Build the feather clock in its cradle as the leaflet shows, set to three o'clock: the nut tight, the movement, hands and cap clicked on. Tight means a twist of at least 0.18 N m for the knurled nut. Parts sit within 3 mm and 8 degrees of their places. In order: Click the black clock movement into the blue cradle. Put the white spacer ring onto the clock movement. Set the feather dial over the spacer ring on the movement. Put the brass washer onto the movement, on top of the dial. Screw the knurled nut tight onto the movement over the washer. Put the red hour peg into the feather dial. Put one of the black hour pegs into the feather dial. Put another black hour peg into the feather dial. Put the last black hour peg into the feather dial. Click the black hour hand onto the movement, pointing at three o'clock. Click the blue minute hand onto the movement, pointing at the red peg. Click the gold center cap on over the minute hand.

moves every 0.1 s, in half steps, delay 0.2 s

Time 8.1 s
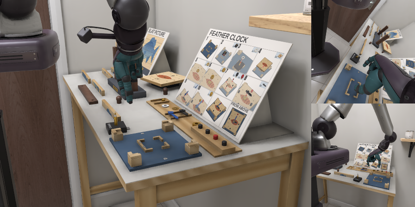C519 R477567465509599495472508596044t515507624i515587625m506544574r490540566l478539559e449435460

R462566592504500520500
R468570576504500522500
R480566552504500520500
R487556533503500516500
R492540517503500510500
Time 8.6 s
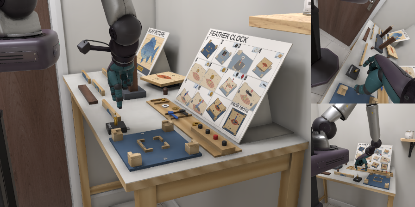C519 R468580486498600496471503596044t515507624i515587625m506544574r490540566l478539559e462444462

R494526508
R497514503
hold
R498502501500500500500
hold
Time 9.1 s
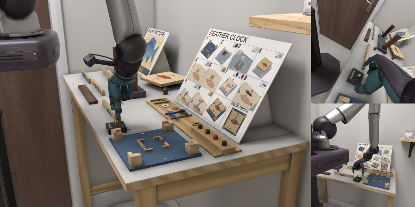C519 R467587489492600498471500596044t515507624i515587625m506544574r490540566l478539559e467450461

hold
R499528498
R499554498e526552467
R500560500e526560461
R500544500
R498526501
